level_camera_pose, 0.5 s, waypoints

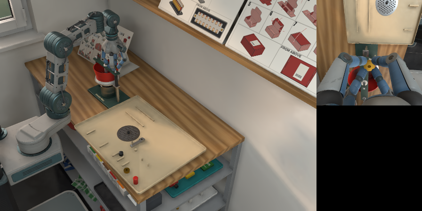R -221 994 1558, 0 100 -1, -100 0 6, 22, tips 0 -21 156, 21 0 157, 0 21 158, -20 0 157. Base. Camera 1263, 0 63 78, 100 -1 0
R445748640500600499400500506022t500500500i500500500m500500500r500500500 B500500500

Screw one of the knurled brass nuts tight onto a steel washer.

R445746646500600499400500498008t500509497i486500494m500486493r515500493
